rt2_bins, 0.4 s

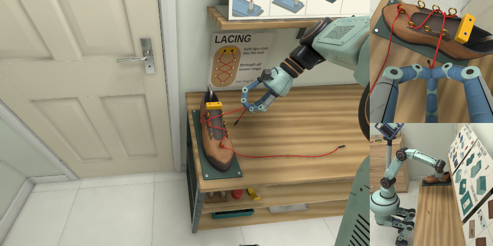R 488 -37 949, -4 56 -83, 100 -4 -8, 0, tips 0 -5 135, 6 4 135, -6 4 135. Base. Head -5 46. Camera 91 203 1305, 70 -6 -72, -8 -100 0

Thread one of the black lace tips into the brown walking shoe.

0 136 100 122 45 121 129 255 128 128 128 128 128 128 128 128 128 128 128 128 128 128
